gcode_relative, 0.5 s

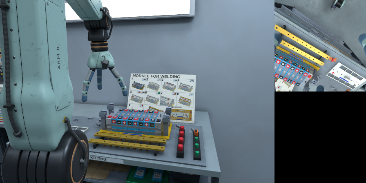R 340 24 321, 1 0 -100, 0 100 0, 142, tips 0 -82 147, 71 41 147, -71 41 147. Base. Camera -323 -233 526, 94 19 -28, 18 -98 -3

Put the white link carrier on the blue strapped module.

M100 (base) 103.2 41.5 -2.6
